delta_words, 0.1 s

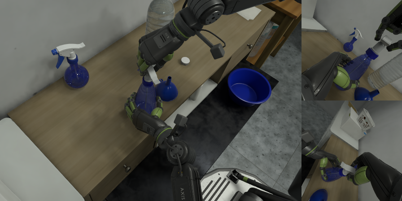R 52 544 457, -10 98 18, -87 0 -49, 9, tips 15 33 125, 15 70 126, 6 44 74, -10 40 67, -21 39 60. L 49 682 454, 5 26 96, 100 0 -6, 60, tips 15 -11 124, 21 -85 126, 4 -87 125, -12 -88 121, -27 -85 109. Camera 762, 8 83 55, 100 -9 0

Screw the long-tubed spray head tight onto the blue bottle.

R right 0 close 4t500503500i500500500m499500500r500500500l500500500 L down 1 tipaway 0 close 15t500481497i500508500m500506499r500504500
